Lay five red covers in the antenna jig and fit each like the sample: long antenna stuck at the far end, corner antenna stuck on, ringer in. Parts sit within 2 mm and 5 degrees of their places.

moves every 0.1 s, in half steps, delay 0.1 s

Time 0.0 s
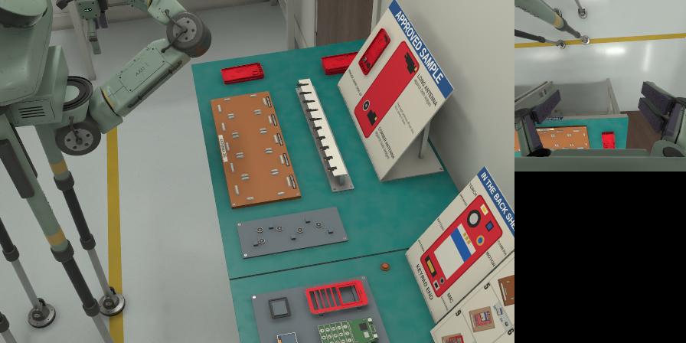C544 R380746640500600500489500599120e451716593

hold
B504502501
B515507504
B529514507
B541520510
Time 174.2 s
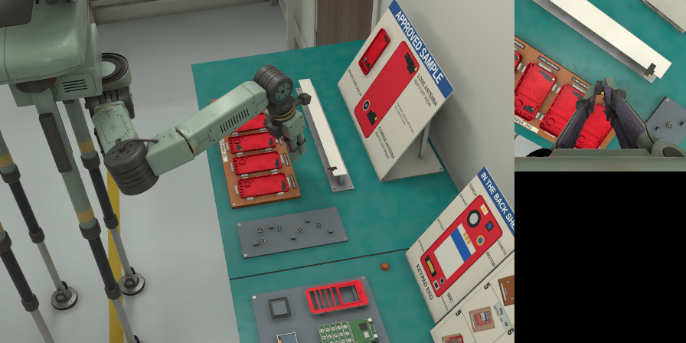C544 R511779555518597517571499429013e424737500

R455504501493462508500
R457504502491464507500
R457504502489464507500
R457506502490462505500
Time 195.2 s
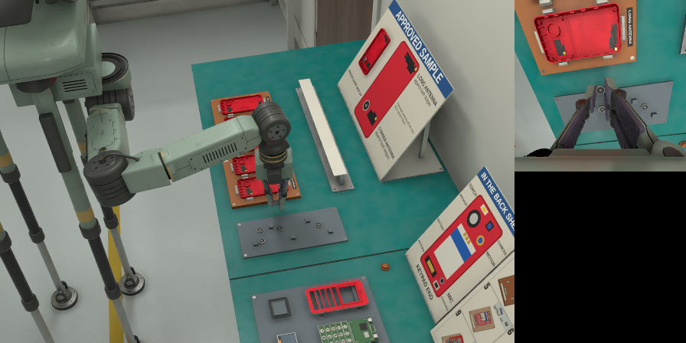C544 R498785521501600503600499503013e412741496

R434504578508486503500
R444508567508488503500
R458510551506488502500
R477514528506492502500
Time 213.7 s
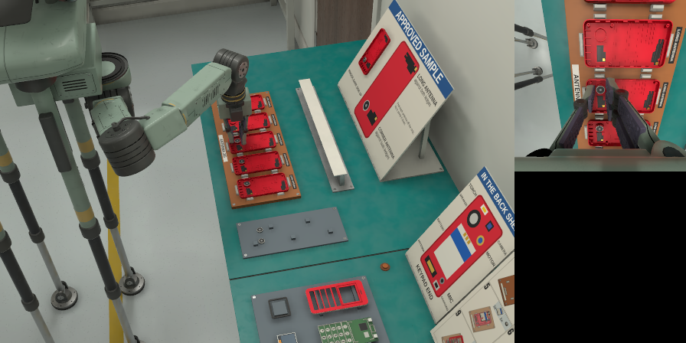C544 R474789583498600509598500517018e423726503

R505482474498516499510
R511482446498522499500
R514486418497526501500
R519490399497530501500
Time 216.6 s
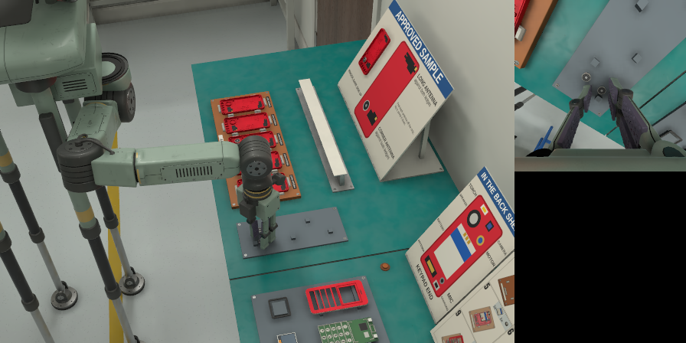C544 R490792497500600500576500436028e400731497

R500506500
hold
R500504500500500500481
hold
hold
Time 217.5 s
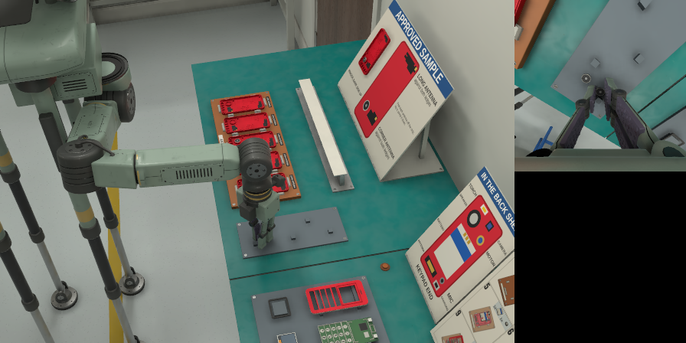C544 R490793497500600500577500436013e400731497

R500502500500500500495
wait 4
R501490504500498500500
R498478512500492500500
R492472540500486500500
R488478570503482499500
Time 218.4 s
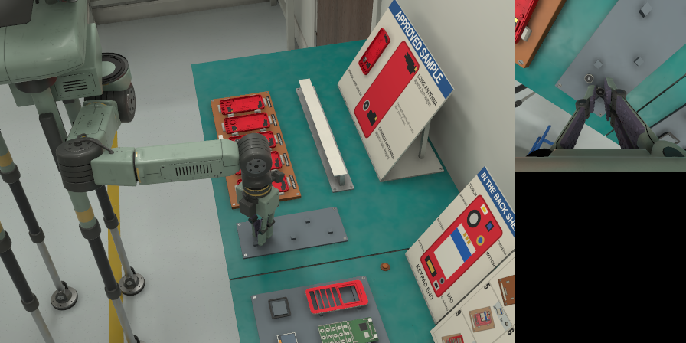C544 R490790499500600500579500439013e399730497

R484484592503478499500
R482490600503478499500
R480492605504478499500
R481492608504478499500
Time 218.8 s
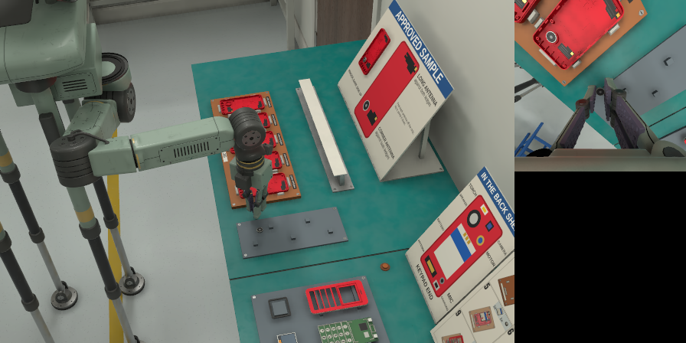C544 R486787518502600501588499452013e397728498

R481494608504478501500
R481496608504478501500
R481498608504478499500
R480498605504478499500
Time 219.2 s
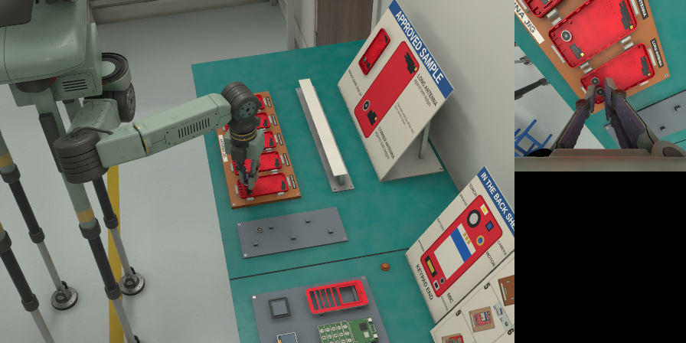C544 R482786541501600503594500467013e400726499

R479498607504476499500e547518500
R481498606504478499500e557522501
R483498608504478499500e566508511
R481500606502478501500
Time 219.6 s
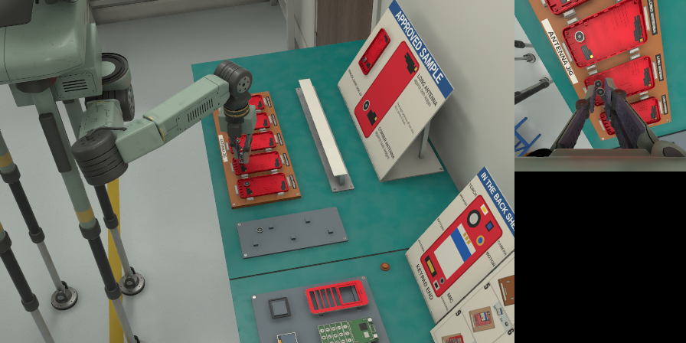C544 R478785561501600505598500481013e409728499

R479502607504478501500
R479502607504478499500
R481502606504478499500
R483504600504478499500e594520535
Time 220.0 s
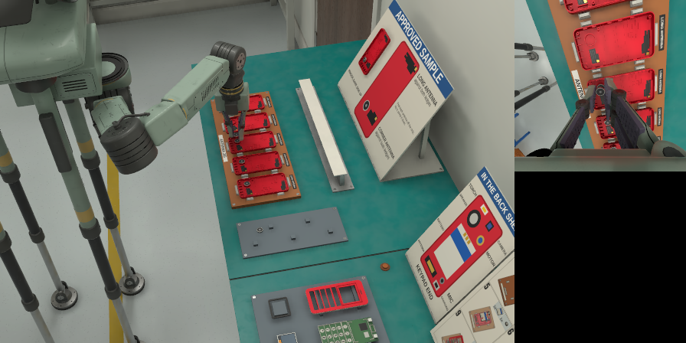C544 R474785586500600507600500499013e424725504

R484508586504478501500e587532531
R487510567504478501500
R492514540502484501500
R498514516503492499500
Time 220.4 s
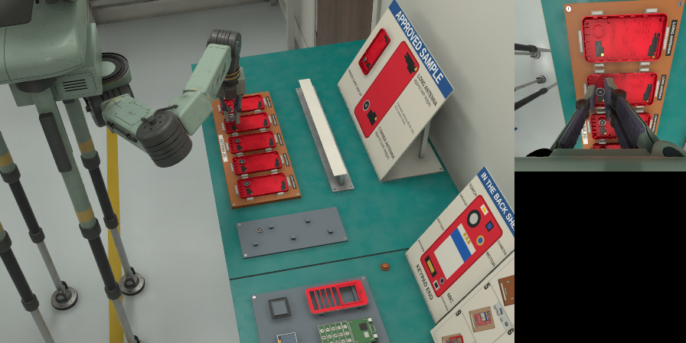C544 R471787602499600508599500513013e442728511

R501510503502496501500
hold
R500500500500500500500
hold
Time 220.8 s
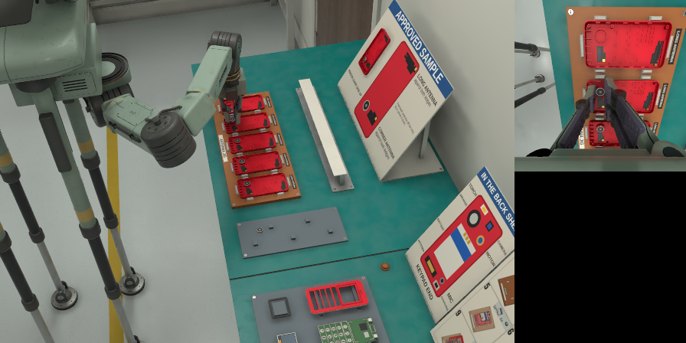C544 R471789604498600509598501517013e444729512

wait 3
R500502500
R500506500
hold
R500502500500500500510
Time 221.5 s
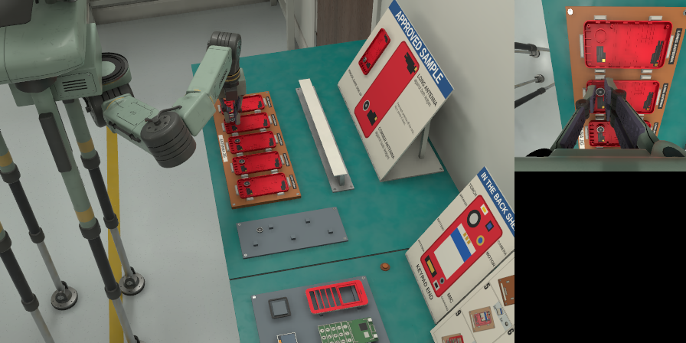C544 R471789604498600509599500517013e444729512

R500500500500500500504
hold
hold
hold
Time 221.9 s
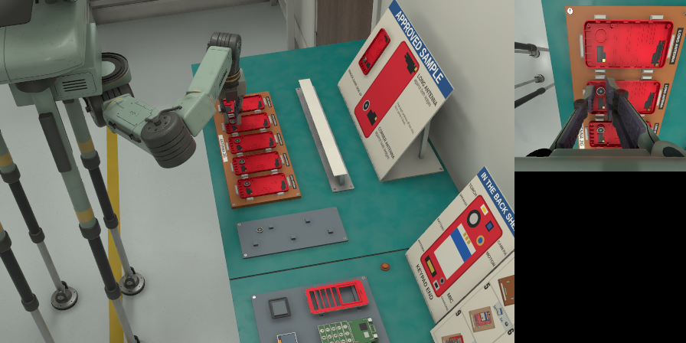C544 R471790604498600509599500517017e444729512

hold
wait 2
R501490490500508500500
R506482472498518499530
R513480441498526499500
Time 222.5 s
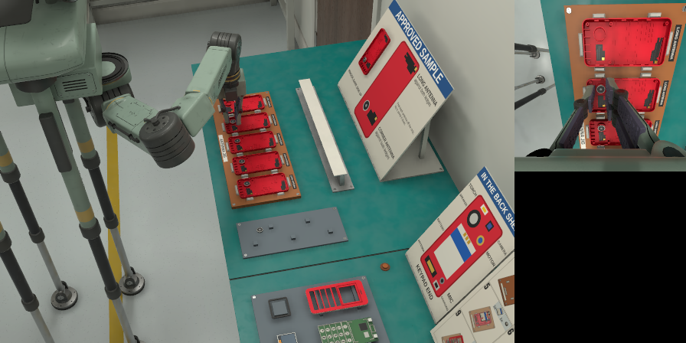C544 R471789603498600509599500515017e443729512

R518486413498528499500
R522490395497530501500
R522494391497530501500
R522496391496530501500
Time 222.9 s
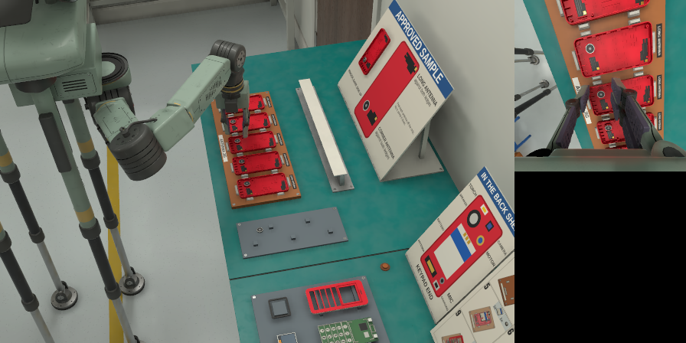C544 R475785584500600508600500492040e428730504

R523496387496530501500
R523496387496530501500
R522498391496530501500
R522498391496530501500
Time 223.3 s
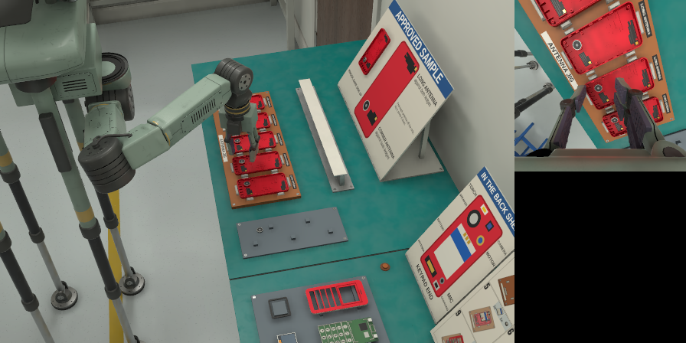C544 R479784560501600506596500470047e412732498

R522500389496530501500
R522502389496530501500
R522502389496530501500
R522502389495530502500
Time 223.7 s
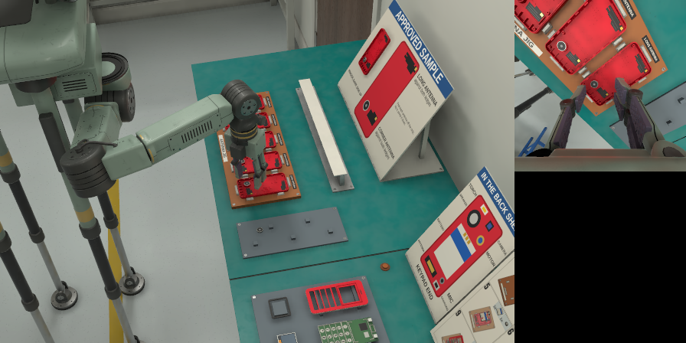C544 R484785537502600504587500450047e402734496

R523502387495530502500
R524504390497530501500
R522506397497530501500
R518508415496530501500
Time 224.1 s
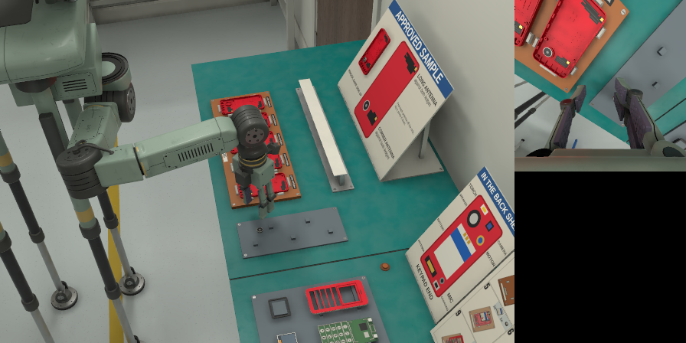C544 R489785513501600502573501432047e400734496

R513510441496528501500
R509514469496518501500
R507516487498510499500
R503512499
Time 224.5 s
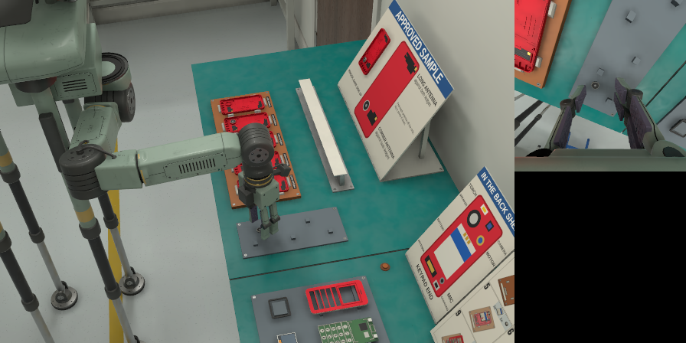C544 R491788502500600500561500421047e401735496

hold
hold
hold
hold
R500506500
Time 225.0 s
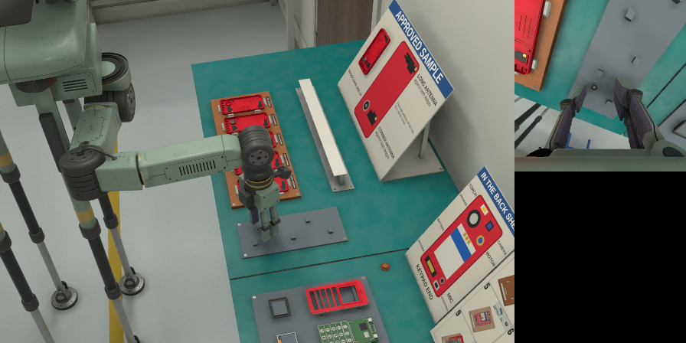C544 R491789502500600500560500420047e401735496

R500514500
R500518500
R499516502
R499512502
